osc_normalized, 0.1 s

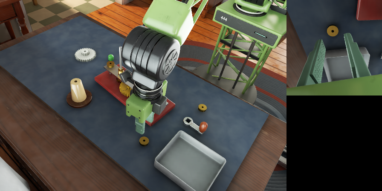R 1015 168 88, 0 0 -100, -98 -22 0, 36. Camera 1302 413 606, -51 -46 -73, -71 71 5

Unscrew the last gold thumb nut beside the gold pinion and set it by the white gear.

[-0.047, -0.113, 0.058, -0.001, 0.000, -0.121, 0.32]
